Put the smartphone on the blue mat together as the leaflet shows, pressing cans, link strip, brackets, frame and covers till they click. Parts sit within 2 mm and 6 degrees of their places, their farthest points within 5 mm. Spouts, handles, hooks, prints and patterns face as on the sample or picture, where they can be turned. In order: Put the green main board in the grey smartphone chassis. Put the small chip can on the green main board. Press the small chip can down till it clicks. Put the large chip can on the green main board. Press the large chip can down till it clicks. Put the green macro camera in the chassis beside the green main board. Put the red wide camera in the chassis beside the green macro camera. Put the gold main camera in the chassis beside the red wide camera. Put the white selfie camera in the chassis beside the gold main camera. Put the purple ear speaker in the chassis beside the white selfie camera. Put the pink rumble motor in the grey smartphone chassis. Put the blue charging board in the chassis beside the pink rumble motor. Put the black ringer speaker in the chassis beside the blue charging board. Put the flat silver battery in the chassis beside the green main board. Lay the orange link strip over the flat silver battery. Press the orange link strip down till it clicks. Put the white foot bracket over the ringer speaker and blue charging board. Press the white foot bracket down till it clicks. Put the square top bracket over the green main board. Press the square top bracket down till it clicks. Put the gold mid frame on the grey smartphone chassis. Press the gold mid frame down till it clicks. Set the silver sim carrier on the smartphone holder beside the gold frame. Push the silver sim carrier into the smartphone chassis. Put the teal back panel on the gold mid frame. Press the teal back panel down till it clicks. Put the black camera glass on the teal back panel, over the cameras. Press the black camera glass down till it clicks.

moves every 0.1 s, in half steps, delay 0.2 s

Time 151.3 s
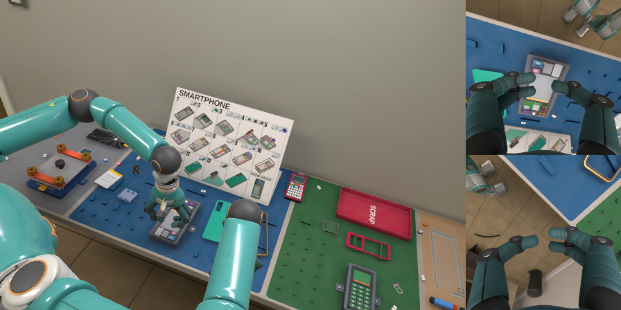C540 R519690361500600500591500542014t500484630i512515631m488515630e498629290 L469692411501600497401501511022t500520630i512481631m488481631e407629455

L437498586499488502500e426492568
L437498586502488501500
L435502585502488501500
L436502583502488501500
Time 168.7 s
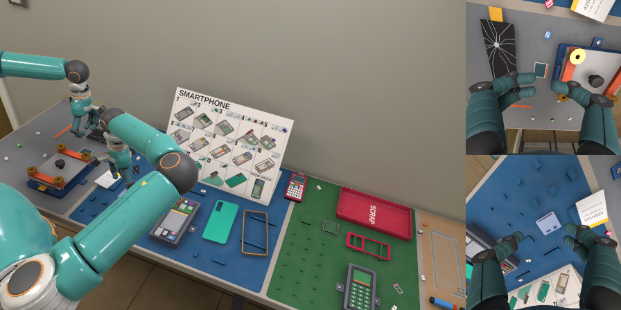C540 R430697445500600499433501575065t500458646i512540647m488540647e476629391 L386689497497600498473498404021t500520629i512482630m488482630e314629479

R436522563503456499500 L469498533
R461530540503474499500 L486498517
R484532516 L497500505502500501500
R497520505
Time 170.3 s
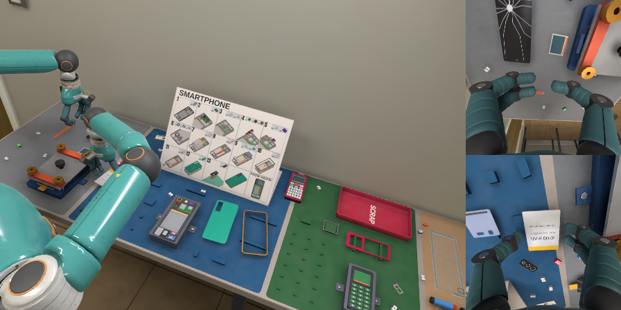C540 R414711462500600500412500548065t500458646i512540647m488541647e458642403 L377689508496600498472498404021t500520629i512482630m488482630e310630478

hold
Rt500505500i500495500m500495500
hold
Rt500505500i500495500m500495500
Rt500505500i500495500m500495500
Rt500506500i500495500m500495500
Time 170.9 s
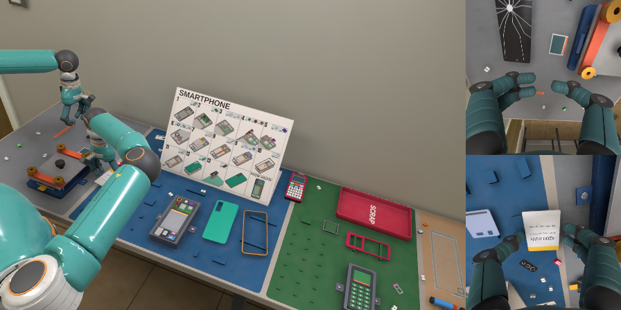C540 R414711462500600500412500548058t500462646i512537647m488537647e459642403 L377689508496600498472498404021t500520629i512482630m488482630e310630478

Rt500506500i500495500m500495500
Rt500506500i500495500m500495500
Rt500506500i500495500m500495500
Rt500506500i500495500m500495500
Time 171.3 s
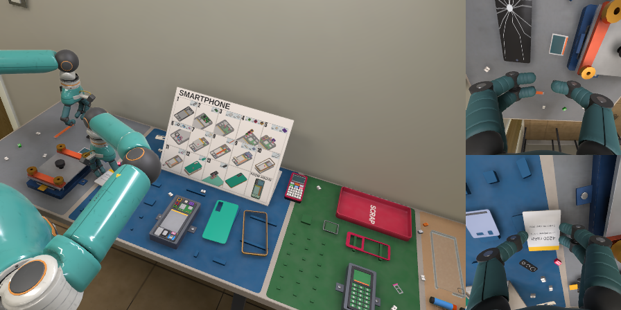C540 R414711462500600500412500548045t500469646i512531647m488531647e459642403 L377689508496600498472498404021t500520629i512482630m488482630e310630478

Rt500507500i500499500m500499500
Rt500507499
Rt500503499i500498499m500498499
Rt500505498i500494499m500494499
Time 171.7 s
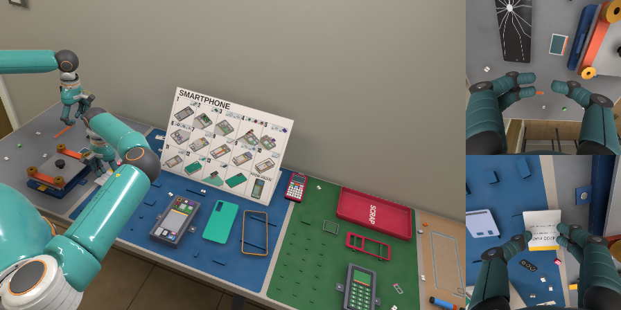C540 R414711462500600500412500548038t500474646i512529647m488529647e458642403 L377689508496600498472498404021t500520629i512482630m488482630e310630478

Rt500506498i500493499
R500498500m500493499
R500496500
R500490500
R500484500e499484497
R500480500
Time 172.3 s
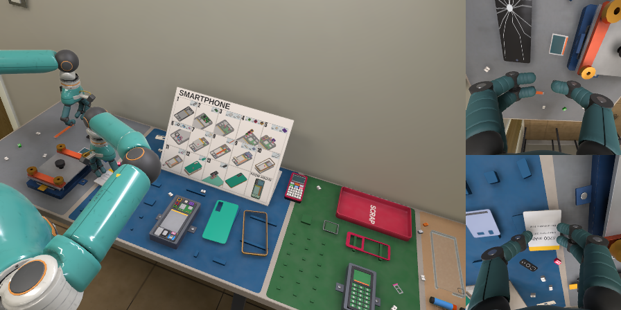C540 R414710462500600500412500548038t500474646i512529647m488529647e459641403 L377689508496600498472498404021t500520629i512482630m488482630e310630478

R500480500
R500486500
hold
hold
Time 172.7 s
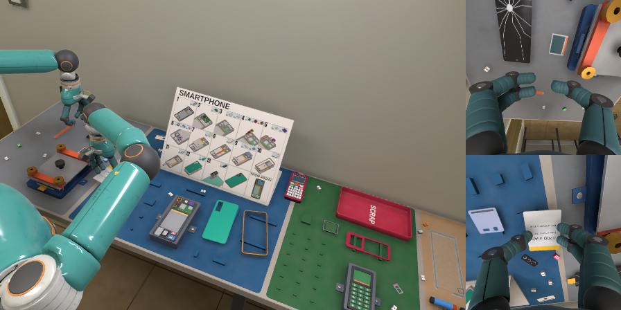C540 R414706462500600500412500548038t500474646i512529647m488529647e458638403 L377689508496600498472497404021t500520629i512482630m488482630e310630478

hold
R501484498
R506470494
R528462479500498500500
R555462460500496500500
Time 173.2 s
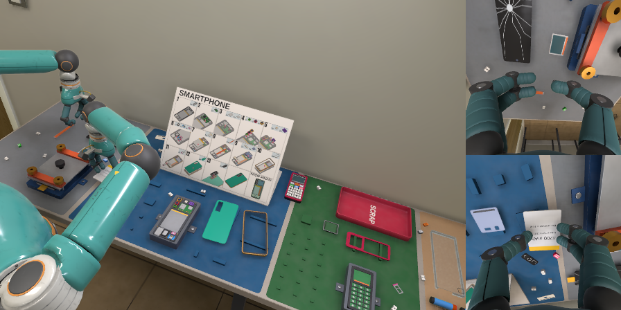C540 R415703461500600500412500548038t500474646i512529647m488529647e459636402 L377689508496600498472497404021t500520629i512482630m488482630e310630478

R574476448499494502500e580476454
R582492441497494501500e580484445
R583500439498494499500e578492441
R580500440500494500500e573494438
